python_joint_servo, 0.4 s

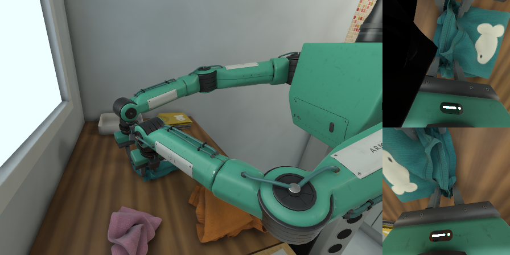R joints 79 10 -96 43 86 -84 -83, 755 -141 799, -9 -11 -99, 88 45 -13, 30. L joints 64 12 -72 67 71 -71 -12, 694 -40 800, 8 -35 -93, -89 -45 9, 34. Torso joints 610. Base. Camera 642 512 1227, -15 -90 -41, -99 13 8
right.servo_j([1.384, 0.178, -1.683, 0.756, 1.502, -1.473, -1.446])
right.gripper.move(0.030)
left.servo_j([1.116, 0.203, -1.258, 1.175, 1.242, -1.245, -0.210])
left.gripper.move(0.034)
torso.move(0.610)
base.move(0.000, 0.000, 0.000)

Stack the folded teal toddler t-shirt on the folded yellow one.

right.servo_j([1.375, 0.130, -1.689, 0.667, 1.509, -1.514, -1.484])
right.gripper.move(0.016)
left.servo_j([1.113, 0.193, -1.247, 1.139, 1.277, -1.258, -0.255])
left.gripper.move(0.019)
